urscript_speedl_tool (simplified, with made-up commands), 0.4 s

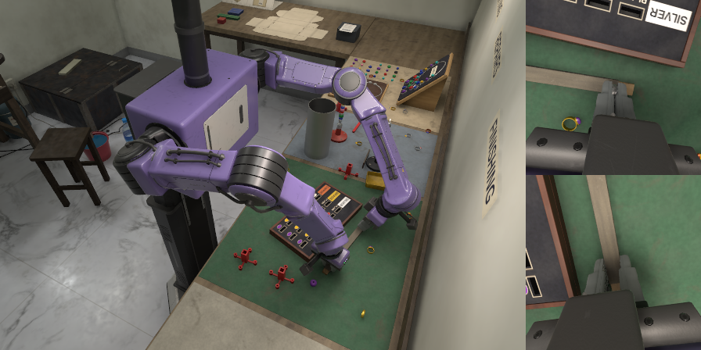R 193 913 546, 17 96 20, 76 0 -65, 19. L 316 899 677, -26 94 22, 66 1 75, 5. Base. Camera 930, -1 70 71, 100 1 0

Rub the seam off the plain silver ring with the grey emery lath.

right: speedl(in_tool([0.000, 0.000, -0.008, 0.00, 0.01, 0.00]), a=5)
right: rq_move(156)
left: speedl(in_tool([0.011, 0.001, -0.030, 0.00, 0.00, 0.00]), a=5)
left: rq_move(255)
set_base([0.000, 0.000, 0.000])
